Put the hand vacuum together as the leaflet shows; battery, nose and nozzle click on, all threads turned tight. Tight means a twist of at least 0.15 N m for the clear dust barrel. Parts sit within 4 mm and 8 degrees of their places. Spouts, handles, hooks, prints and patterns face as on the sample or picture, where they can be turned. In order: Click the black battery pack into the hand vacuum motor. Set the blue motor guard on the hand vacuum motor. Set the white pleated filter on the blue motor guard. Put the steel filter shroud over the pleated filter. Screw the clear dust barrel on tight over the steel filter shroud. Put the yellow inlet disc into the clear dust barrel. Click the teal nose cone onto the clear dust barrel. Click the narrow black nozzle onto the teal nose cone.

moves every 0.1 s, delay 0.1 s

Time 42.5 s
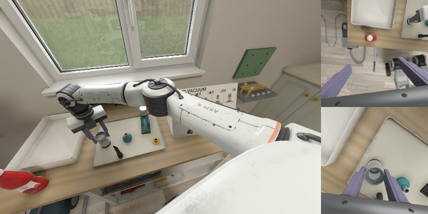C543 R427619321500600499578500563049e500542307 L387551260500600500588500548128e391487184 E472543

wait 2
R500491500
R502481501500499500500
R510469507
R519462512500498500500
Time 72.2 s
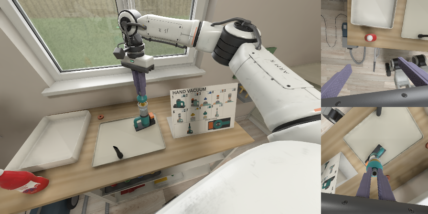C543 R478575354500600500414500551016e548516328 L387551260500600500588500548128e391487184 E472543

hold
R499505500
R499511500
R500515500
R500515500
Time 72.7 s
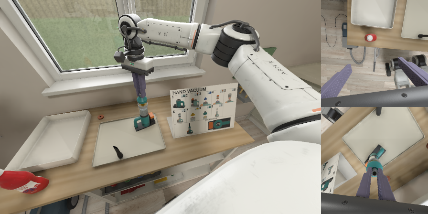C543 R477578354500600500414500551016e548517328 L387551260500600500588500548128e391487184 E472543

R500515500
R500514500
R500513500
R500518500
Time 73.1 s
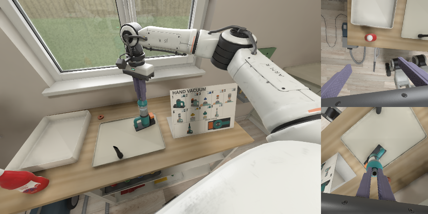C543 R477582354499600501414499551016e548520329 L387551260500600500588500548128e390487185 E472543

R500518501
hold
hold
R500512500
R500506500
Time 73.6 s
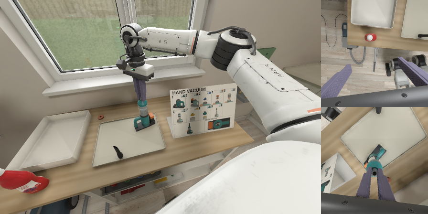C543 R477582354499600501414499551016e548520330 L387551260500600500588500548128e390487185 E472543

R500502500
R500500500500500499510
R500499500
hold
